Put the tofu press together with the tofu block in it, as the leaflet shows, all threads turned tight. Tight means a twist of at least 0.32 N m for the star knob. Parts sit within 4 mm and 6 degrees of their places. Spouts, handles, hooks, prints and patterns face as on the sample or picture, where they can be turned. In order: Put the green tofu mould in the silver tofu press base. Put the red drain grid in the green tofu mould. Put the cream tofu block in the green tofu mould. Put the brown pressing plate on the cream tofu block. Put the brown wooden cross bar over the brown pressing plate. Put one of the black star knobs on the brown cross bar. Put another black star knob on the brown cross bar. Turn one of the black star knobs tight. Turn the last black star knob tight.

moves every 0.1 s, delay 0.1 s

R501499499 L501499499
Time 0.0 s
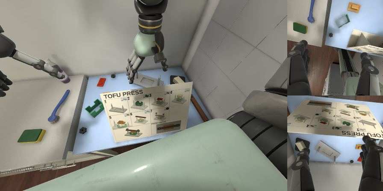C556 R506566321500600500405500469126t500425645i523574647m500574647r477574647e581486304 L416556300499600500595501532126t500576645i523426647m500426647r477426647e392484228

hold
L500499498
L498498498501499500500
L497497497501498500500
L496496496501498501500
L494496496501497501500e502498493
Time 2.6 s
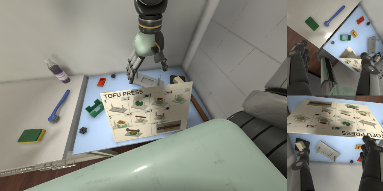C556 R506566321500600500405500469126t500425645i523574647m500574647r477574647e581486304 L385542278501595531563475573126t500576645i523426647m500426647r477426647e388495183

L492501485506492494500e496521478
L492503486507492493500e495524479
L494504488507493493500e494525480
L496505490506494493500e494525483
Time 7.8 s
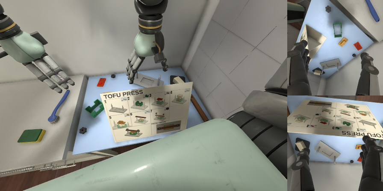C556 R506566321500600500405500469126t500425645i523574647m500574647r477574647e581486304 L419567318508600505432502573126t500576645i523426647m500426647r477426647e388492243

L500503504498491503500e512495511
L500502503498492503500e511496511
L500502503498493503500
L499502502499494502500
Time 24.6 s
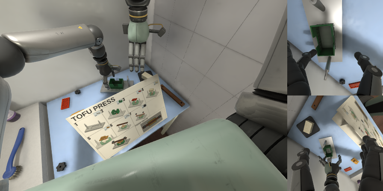C556 R497569347500600500485500401126t500425645i523574647m500574647r477574647e564485307 L442625362499600504482504402093t500558646i523398629m500448647r477398629e416533296

L475504449501515501500t500493499m500511493e452494472
L474507449501516502500t500492499m500511489e456495470
L472507451501516502500t500491499m500505493
L468508456501516502500t500491496m500504493
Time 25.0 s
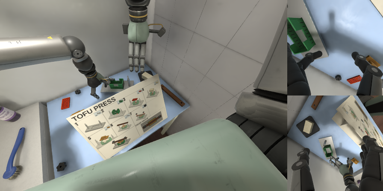C556 R497569347500600500485500401126t500425645i523574647m500574647r477574647e564485307 L432628342498600507459506409071t500551645i523398629m500463639r477398629e394529283

L462508462501515502500t500491494m500504495
L456508468501515502500t500491491
L452508477501515502500
L449509486501516503500t500496494m500500499
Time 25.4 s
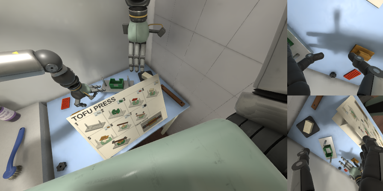C556 R497569347500600500485500401126t500425645i523574647m500574647r477574647e564485308 L411632326497599510437506422054t500539637i523398629m500467633r477398629e375531263

L448508495501516503500t500497495
L446507501501516503500t500498495
L447506507502515503500t500499501m500503499
L449507510502515504500t500498502i500504503m500507498r500502502
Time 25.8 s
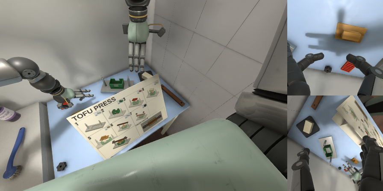C556 R497569347500600500485500401126t500425645i523574647m500574647r477574647e564485308 L391635325496599512422505437051t500535632i523398629m500467633r477398629e369533255

L449507511502515504500t500500499i500499500m500499500r500500499e495515496
L452508510501515504500t500500498e496515498
L455511508501514504500m500496501
L467511507501511503500t500500499r500496496
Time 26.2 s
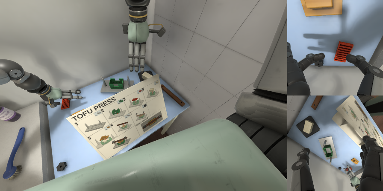C556 R497569347500600500485500401126t500425645i523574647m500574647r477574647e564485308 L369639330494599514410501456049t500535631i523398629m500468632r477400632e367538251

L480512505501508502500r500496496e500513504
L491509502501505502500r500496496e499514502
L498504500r500496496e500508502
Lr500496496e501501502
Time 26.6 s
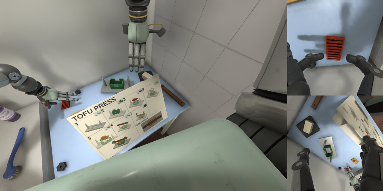C556 R497569347500600500485500401126t500425645i523574647m500574647r477574647e565485308 L361644331494599516406499466050t500535631i523397629m500467632r477401632e366543252

Lr500496496
hold
L502502499
L502509497
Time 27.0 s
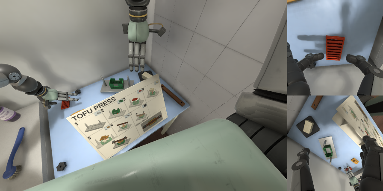C556 R497568347500600500485500401126t500425645i523574647m500574647r477574647e564485308 L361644331493598516406499465050t500535631i523397629m500467632r477401633e366543252

L503514497r500496496
L503514497
L502512499500500500500
L501510499r500496496
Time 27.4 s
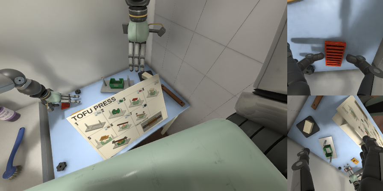C556 R497569347500600500485500401126t500425645i523574647m500574647r477574647e564485308 L361650330493599516406499465050t500535631i523397629m500467632r477402633e366545252

L501506499
hold
Lr500496496
hold
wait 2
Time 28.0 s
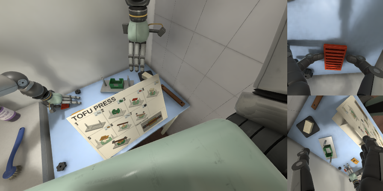C556 R497569347500600500485500401126t500425645i523574647m500574647r477574647e564485308 L361653330493599516406499465050t500535631i523397629m500467632r477402633e366547253

L502498500r500496496
L503498501
hold
L502499500
Lr500496496
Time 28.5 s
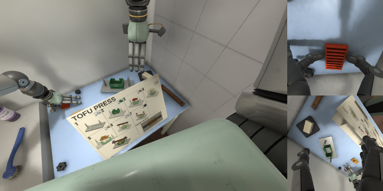C556 R497569347500600500485500401126t500425645i523574647m500574647r477574647e564485308 L362652331493599516406499465050t500535631i523397629m500467632r477402633e367547253

hold
Lt500499498m500501498r500495496
Lt500496498m500505498
L502499499t500492498m500508498
Lt500490499m500510499
L501500499t500500499i500501501m500502499r500499499
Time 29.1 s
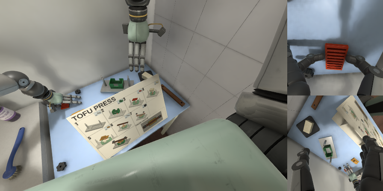C556 R497569347500600500485500401126t500425645i523574647m500574647r477574647e564485308 L362652331493599516406499465042t500531629i523397629m500471631r477399631e367547253

Lt500495498i500505505m500509497r500502501
Lt500494497i500506505m500512496r500506505
Li500506505m500511497r500507506
Li500506505r500506505
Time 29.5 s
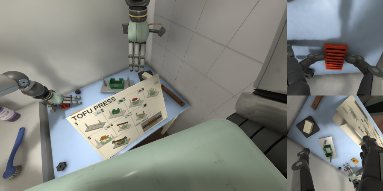C556 R497569347500600500485500401126t500425645i523574647m500574647r477574647e564485308 L362653331493599516406499465042t500531629i523402633m500471630r477404635e367547253

Li500506505r500505503
Li500507505r500504503
hold
hold
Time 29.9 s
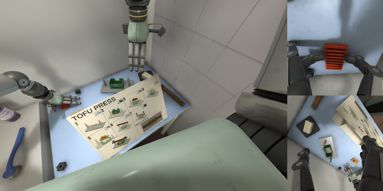C556 R497569347500600500485500401126t500425645i523574647m500574647r477574647e564485308 L362653331494599516406500465042t500531629i523406637m500471631r477412641e367547253

Ri500502499r500502499 L501500499i500506504r500499499
Ri500509496r500509496
Ri500514493r500514493
Ri500522487r500522487 Li500507504m500511496r500502501
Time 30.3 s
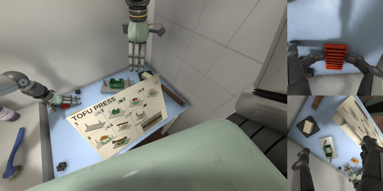C556 R497569347500600500485500401126t500425645i523576646m500574647r477576646e564485308 L362652331494599516406500465042t500531629i523407637m500471631r477412640e366547253

Ri500516490r500516490 Lr500504502
Ri500513491r500513491
Ri500508494r500508494 Li500507504r500504502
Ri500506495r500506495 Lr500505502
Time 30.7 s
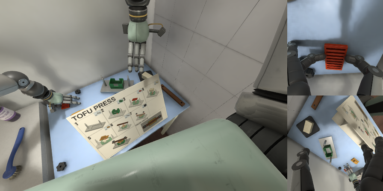C556 R497569347500600500485500401126t500424645i523597633m500574647r477597633e564485308 L362652331494599516406500465042t500531629i523409638m500471631r477415642e366547253

Ri500504496r500504496
R500503502500501500500t500503500m500497500 L500495499i500507504r500504502
R498509508500503500500t500507500i500502499m500494500r500502499 L500484498500499500500r500504502
R496518517500505500500t500510500m500491500 L502471500499496499500i500507504
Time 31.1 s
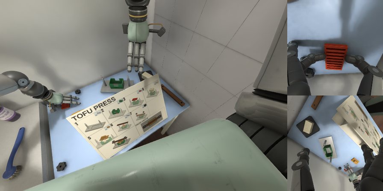C556 R497570348500600500484500401126t500426645i523602629m500572647r477602629e563486309 L362651331494599516406500465042t500531629i523413641m500471631r477420644e366546252

R493527525500507500500t500511500m500490500 L505459502499492496500i500507504
R493534531500508500500t500510500m500489500 L511455505499489494500e504481504
R493539534501509501500t500508500m500489500e481530529 L517458507498488494500
R495540535501510501500t500506499m500489499e483534529 L526464511498488494500
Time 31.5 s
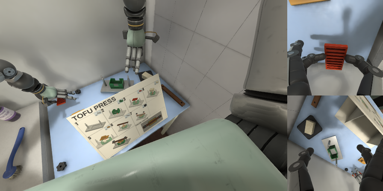C556 R494582360501600499473500404104t500438646i523603629m500560647r477603629e556495319 L365635332499599514412506453042t500531629i523420645m500471631r477422645e367539252

R499541535500510500500t500505499m500489499 L535469515498487493500
R502542535501510500500t500506500m500489500 L543474518497486493500
R507541533501510501500t500507500m500494500e489539523 L547481520496486493500
R513542532501510501500t500509500m500494500e495540521 L551484522496486492500
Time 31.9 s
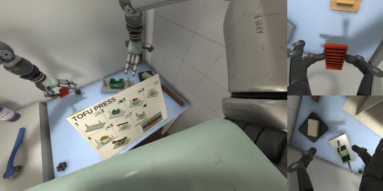C556 R493600375501600500459500409085t500444645i523603629m500547646r477603629e550510328 L380623339506599511424512437042t500531629i523421645m500471631r477422645e373535260

R519541530501510501500t500509500m500496500e499540519 L551486522496486492500e523491530
R524540528501510500500t500509499e502538516 L551485522496485493500e526490530
R528539525501510500500t500501500m500494500 L549485521496485493500e527491529
R527537522501509500500t500511500i500498502m500477497r500498502e504534511 L549486520496486493500e529492529
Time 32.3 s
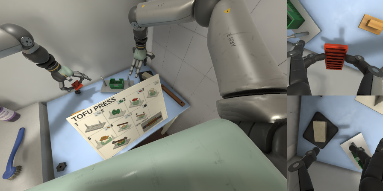C556 R499616386500600500447500415073t500452645i523603629m500543646r477603629e551522334 L399617348514599509439515423042t500531629i523421645m500471631r477422645e380532269

R524536519501508500500t500498500i500500499m500499500r500500499e502535510 L550485521495486493500e531495528
R519531514500507500500t500502500 L549486521495486493500e533499529
R512524508500505500500t500503500m500509501 L550487522495486493500e536498528
R505513503501503500500t500502500i500504496m500506501r500504496 L548488521494486493500e539498527
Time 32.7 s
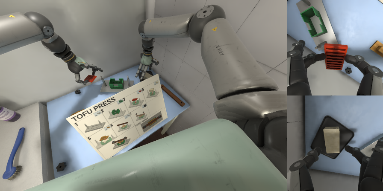C556 R509632395500600500437500422062t500455645i523600631m500535646r477600631e553535337 L421612358522597506458515410042t500531629i523421645m500471631r477422645e392529280

R502505499i500504496m500503500r500504496 L549488521494486493500
R500500498i500504496r500504496 L547496519494487494500e542506525
L540508516495488495500e537511521
L531521513495489495500e533520519
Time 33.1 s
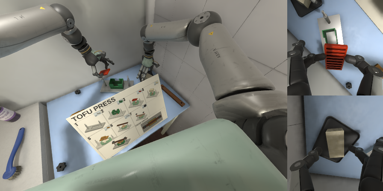C556 R510636396500600500435500424066t500457645i523599632m500541647r477599632e553537338 L444609369531595502481508402042t500531629i523421645m500471631r477422645e411531293

L519532508495489495500e522527514
Ri500504496r500504496 L509533504496491495500e513527509
L503528500497493496500e508525506
L500517498498495498500
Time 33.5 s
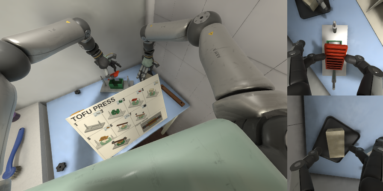C556 R510636396500600500435500424066t500457645i523598633m500541647r477598633e553537338 L451621372538593500496502400042t500531629i523421645m500471631r477422645e417541296

Ri500504496r500504496
L500500497
hold
hold
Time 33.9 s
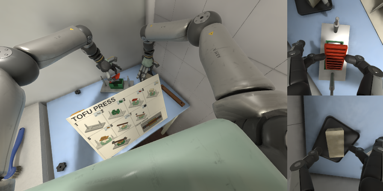C556 R510636396500600501435500424066t500457645i523598633m500541647r477598633e553537338 L451625372539592500499500400042t500531629i523421645m500471631r477422645e417543297

Ri500504496r500504496
hold
L499499497
R499498498 L498500496
Ri500504496r500506494
hold
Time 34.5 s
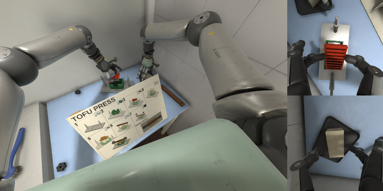C556 R510636396500600500435500424066t500457645i523598633m500541647r477598633e552537338 L451625372539592500499500400042t500531629i523421645m500471631r477422645e416543297

Rr500504496
Rr500504496
R500503498i500504496 L500502498
R499508498r500504496 L499506500502500501500
R498511498500500501500e495516502 L498511500
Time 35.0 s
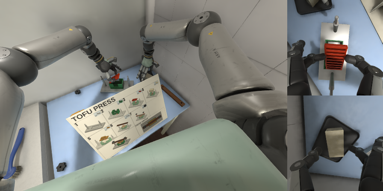C556 R510637396500600500435500424066t500457645i523598634m500541647r477598633e552538338 L451626372538592500499501400042t500531629i523421645m500471631r477422645e416543297

R498510499 L499514499
R500509499 L500518498
R500508498i500504496r500504496 L500521498
R500505498 L500522497
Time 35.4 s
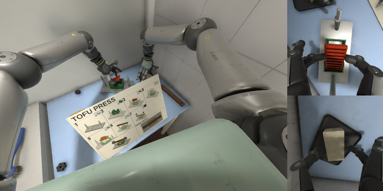C556 R509641396499600500435500424066t500457645i523597634m500541647r477598633e552542338 L450632373538593501499502400042t500531629i523421645m500471631r477422645e416547297

R500501498 L500520497
L500517497
Ri500504497r500504496 L500511498501499500500
L500506498
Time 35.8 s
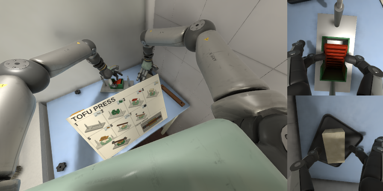C556 R509643396499600500435500424066t500457645i523597634m500541647r477598633e552543339 L451641373538593501499502400042t500531629i523421645m500471631r477422645e417553297

hold
Ri500504496
Ri500504497r500504496
Rr500505496 Lt500494499
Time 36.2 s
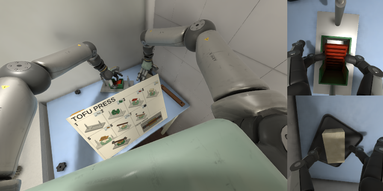C556 R509643396499600500435500424066t500457645i523600632m500541647r477598634e552543339 L450642373538593502500502400042t500531629i523421645m500471631r477422645e417553297

Rt500504500m500496500 L500500497t500497499m500505498
Rt500505500m500495500 Lt500500499m500500501
Rm500495500r500503497 Lt500501500m500499500
Rt500505500m500495500
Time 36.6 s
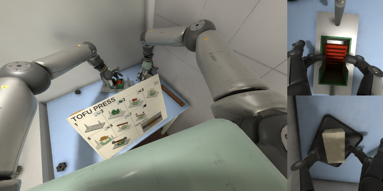C556 R509643396499600500435500424060t500460645i523603629m500538647r477601631e552543339 L450643373538593502500502400043t500531629i523421645m500471631r477422645e417553297

Rt500505500m500495500 Lt500502500i500498499m500498499r500498499
Rt500505500m500495500 Lt500504501i500494497m500496501r500494497
Rt500505500m500495500 Lt500506503m500495503
Rt500505500m500495500 Lt500506503i500496498m500496502
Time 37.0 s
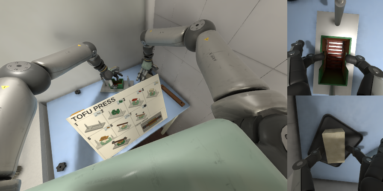C556 R509643396499600500435500424051t500464645i523603629m500533647r477599632e552543339 L450643373538593502500502400047t500533629i523418644m500469631r477419644e416553297

Rt500505500m500495500 L500496497t500506503
Rt500506500m500495500 L500491497t500506502
Rt500503499i500499501m500496499 L500484498500500500500t500502501i500495497r500495497
Rt500504499i500495504m500494499r500500499 L500479498t500498499i500489493r500488493
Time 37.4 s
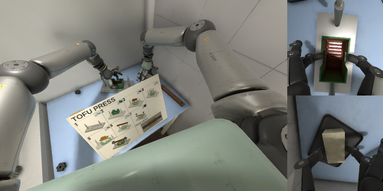C556 R509642396499600500435500424044t500468646i523603629m500530647r477599632e552543339 L450639373538593502500502400056t500539633i523415642m500466633r477416642e416551297

Ri500494505r500498501 L500483497i500488492m500501500r500485490
Rt500505499i500494505m500493499r500498502 L500491497t500497499i500488492r500487491
Ri500494505r500499501 Li500491493r500492493
Ri500494505 L500500498i500494495r500495496
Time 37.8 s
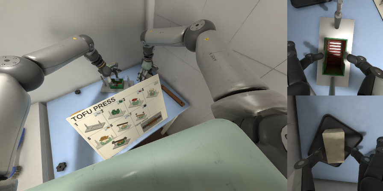C556 R509643396499600500435500424043t500468645i523597634m500529647r477594636e552543339 L450634373538593502500502400053t500536632i523402634m500466633r477401633e415549297

Li500497497r500498498
Lr500496496
Ri500501499 Li500497497r500497497
Lt500502502m500498502r500497497
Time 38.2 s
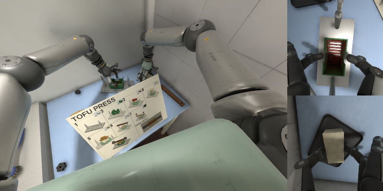C556 R509643396499600500435500424041t500469645i523592638m500528647r477595635e552543339 L450635373538593502500502400052t500536631i523401632m500466633r477400631e415549297

Lt500511510m500488509r500496496
Rt500505499i500499500m500494499r500499500 Lt500524514m500474514
Lt500531512m500466511r500497498
Ri500497502 Lt500529506i500496496m500476506
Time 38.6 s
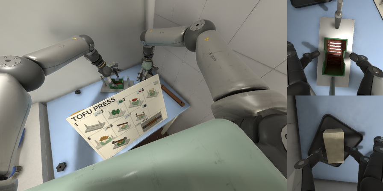C556 R509643396499600500435500424040t500469645i523592637m500528647r477594636e552543339 L450635373538593502500502400095t500555644i523400632m500442646r477400631e415549297

Ri500496502r500496503 Lm500484500r500497497
Lt500511499r500499499
hold
Lt500501500i500497498m500500499
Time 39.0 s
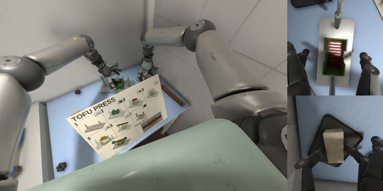C556 R509643396499600500435500424040t500470645i523588639m500527647r477591639e552543339 L450635373538593502500502400126t500575645i523400632m500427647r477397629e415549297

R500492498 L500493497t500496500m500504500
R500481498r500501499 L500484497t500492500m500508500
R499467498500497500500 L497480495502504501500t500490499m500510500
R496456496500493500500 L493483490504511502500t500490499m500511500e493484497
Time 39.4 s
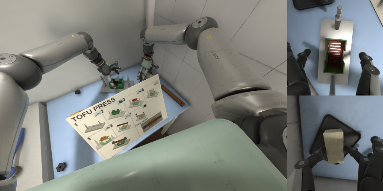C556 R509636396499600500436500423039t500470645i523588639m500527647r477590639e553539338 L450630372537593502498503400116t500568646i523398629m500434647r477398629e414546296

R488451493500490500500r500499501 L486488482507519503500t500491499m500511500
R478454490500489499500 L478494474509526505500t500492500m500511500
R468460487500489499500 L470498468511532506500t500493500m500511500
R460469483500489500500t500505499m500494498r500501499 L467502464512536506500t500494500m500511500
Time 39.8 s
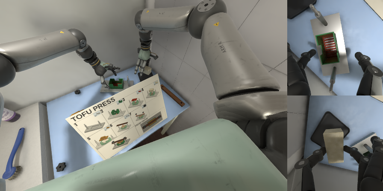C556 R501617393500600500449500414039t500470645i523588639m500527647r477590639e548528335 L441627363531595501462514409094t500559645i523398629m500447647r477398629e402538290

R454476480500488500500 L465504462512538506500t500493500m500512500
R451482479500488500500 L466504462511539507500t500493500m500512500e476482478
R450485479500488500500r500499500 L467503463509539507500t500492500m500512500e482479479
R451486479500488500500 L468504464509539507500t500491500m500512500e483483479
